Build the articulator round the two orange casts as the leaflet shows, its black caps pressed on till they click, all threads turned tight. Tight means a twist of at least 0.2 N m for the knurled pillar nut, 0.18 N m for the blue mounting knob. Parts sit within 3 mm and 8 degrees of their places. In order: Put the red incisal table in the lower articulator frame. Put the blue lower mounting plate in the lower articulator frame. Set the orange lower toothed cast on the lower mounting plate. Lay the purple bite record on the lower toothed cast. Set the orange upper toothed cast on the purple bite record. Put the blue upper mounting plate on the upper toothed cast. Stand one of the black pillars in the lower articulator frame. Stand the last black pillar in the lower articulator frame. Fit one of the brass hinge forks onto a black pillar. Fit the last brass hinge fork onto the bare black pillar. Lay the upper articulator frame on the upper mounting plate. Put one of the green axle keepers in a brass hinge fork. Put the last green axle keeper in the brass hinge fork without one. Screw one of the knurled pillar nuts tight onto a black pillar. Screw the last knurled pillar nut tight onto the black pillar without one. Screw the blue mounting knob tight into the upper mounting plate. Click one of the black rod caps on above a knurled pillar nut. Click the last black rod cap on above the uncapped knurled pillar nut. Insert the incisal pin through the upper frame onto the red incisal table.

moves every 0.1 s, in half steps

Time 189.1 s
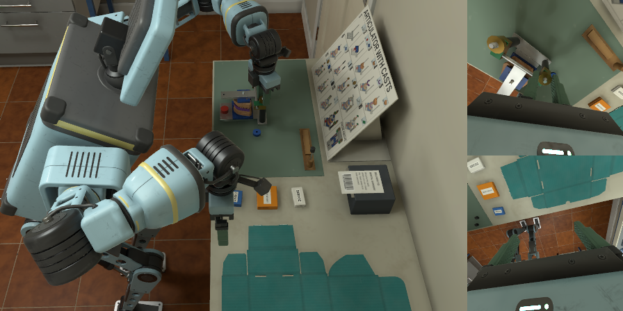C552 R491739391500600500504500400110e430685344 L518781522501600500538500407025e474726586

L499500498501608502500
L499500498500608500500
L499500498501606502500
L499500498501588502500
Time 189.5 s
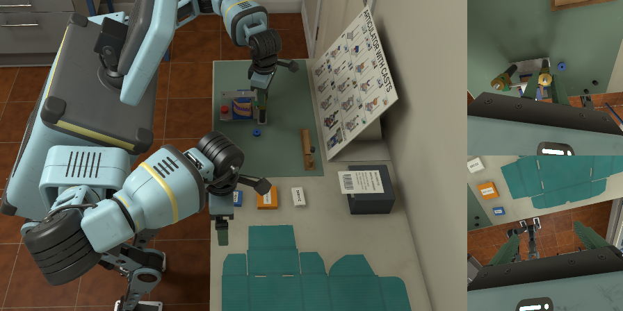C552 R491739391500600500504500400110e430685344 L518781522501600500468500405025e474728586

L499500498500562500500
L499500498500534500500e499496503
hold
hold
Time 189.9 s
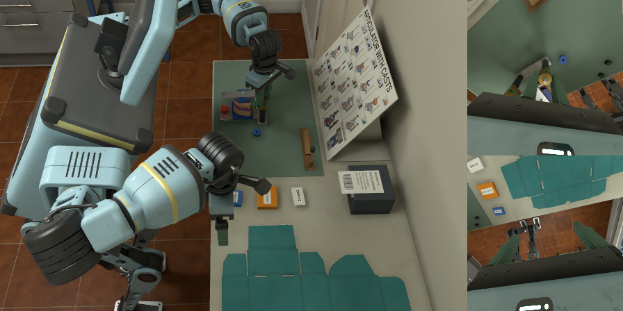C552 R491739391500600500504500400110e430685344 L518781522501600500434500425025e474728586

hold
L500500500500500500510
L500500500500500500508
hold
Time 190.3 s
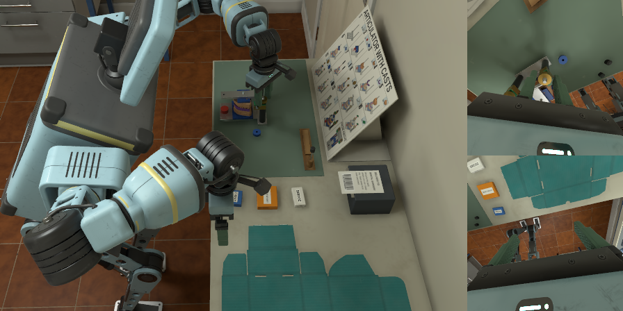C552 R491739391500600500504500400110e430685344 L518781522501600500433500425033e474728586

L500500500
L500500500500486500500
L500500500500464500500
L500500500500438500500
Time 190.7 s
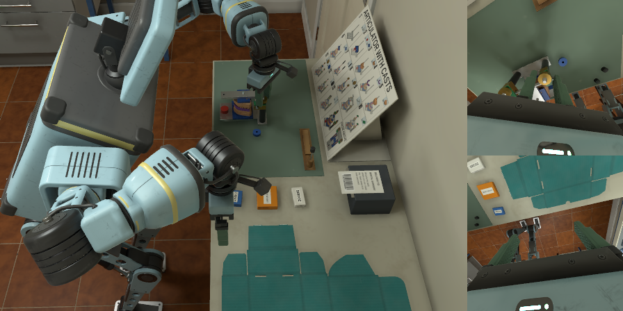C552 R491739391500600500504500400110e430685344 L517781522501600500443500418033e474728586

L500500500500410500500
L500500500500394500500e499492498
L500500500499390498500
L500498500499388498500e499490498
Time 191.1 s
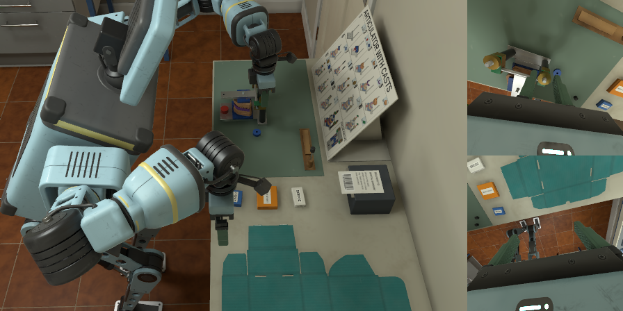C552 R491739391500600500504500400110e430685344 L518781522501600500514500401033e474727586

L498500501500388500500
L500500500500388500500
L500500500500388500500e501492497
L500500500500388500500
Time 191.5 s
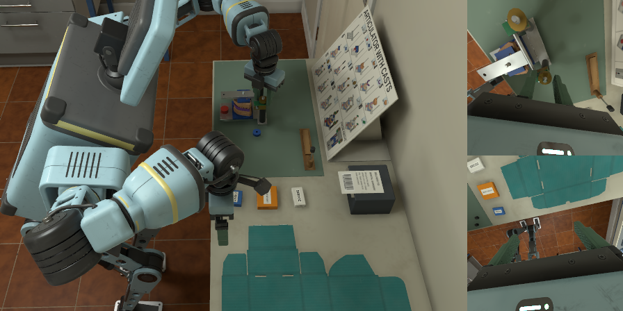C552 R491739391500600500504500400110e430685344 L517781522500600501589501455033e474725586

L500500500499388498500e499490498
L500500500499388498500
L500500500500390500500
L500500500500390500500e499490498
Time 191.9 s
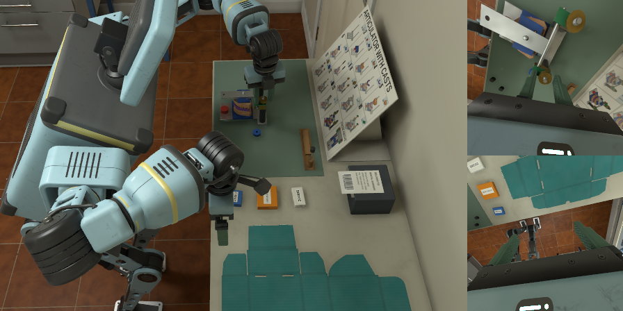C552 R491739391500600500504500400110e430685344 L517781522499600500593501536033e474724586

L500500500500388500500
L500498500502388499500
L500500500501388497500e497488499
L500500500499388498500
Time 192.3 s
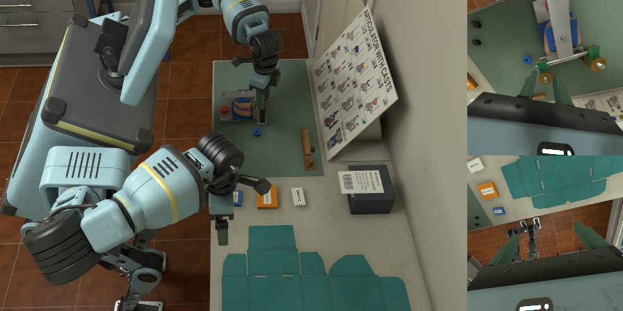C552 R491739391500600500504500400110e430685344 L518781522500600500544500590033e474721585

L498500501500388500500
L500500500500388500500e497488499
L500500500500390500500
L499500498500390500500
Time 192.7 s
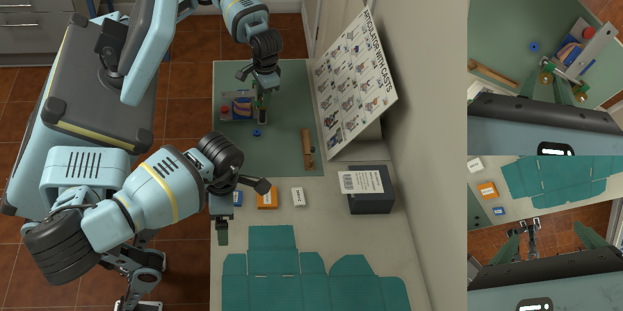C552 R491739391500600500504500400110e430685344 L517781522499600499453500588033e473719585

L500500500500388500500e497488499
L500500500499388498500
L502500499499388498500
L500502500500402500500
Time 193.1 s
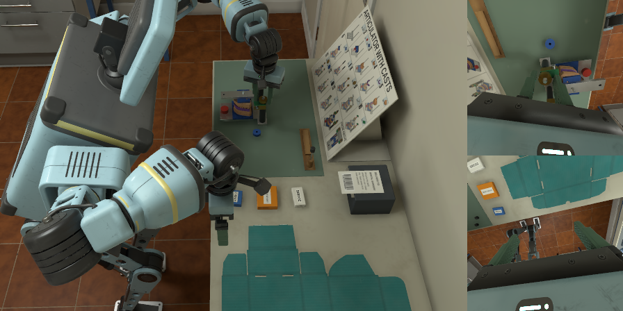C552 R491739391500600500504500400110e430685344 L517781522500600499405501533033e473717585

L500500500500424500500e498486497
L500500500500452500467
L500498500500478500500
hold
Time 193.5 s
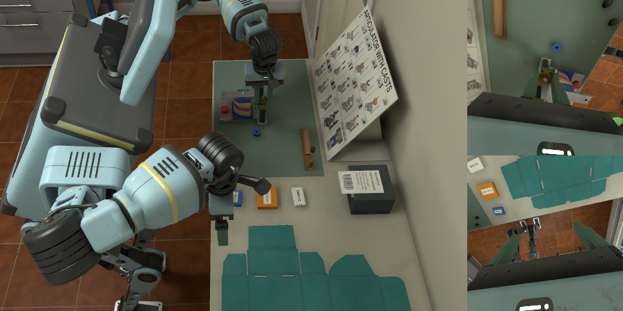C552 R491739391500600500504500400110e430685344 L517781522500600499400500493025e473715585

hold
L500500500500514500500
L500500500500536500500
L500500500501564502500
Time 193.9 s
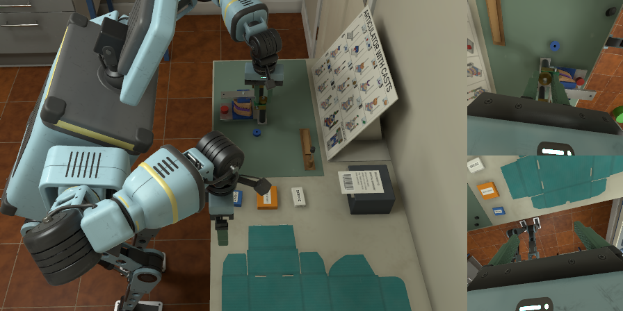C552 R491739391500600500504500400110e430685344 L517781522500600499400500506025e473716585

L500500500501590502500
L500500500500606500500e501508502
L500500500500612500500
L500500500500612500500
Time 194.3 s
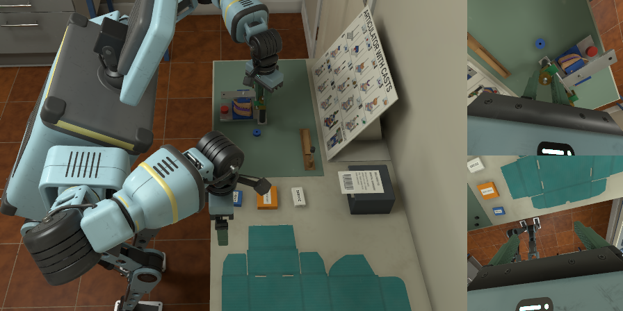C552 R491739391500600500504500400110e430685344 L517781522500600499439500579025e473718585

L500500500500612500500
L502500499500612500500e502504499
L502500499501612502500
L502500499501612502500
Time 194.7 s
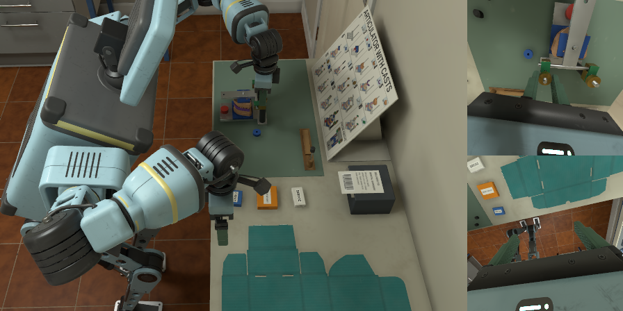C552 R491739391500600500504500400110e430685344 L517781522499600500520500598025e474720585

L502500499500612500500
L502500499500612500500e501508502
L501500497500612500500
L501500497500612500500
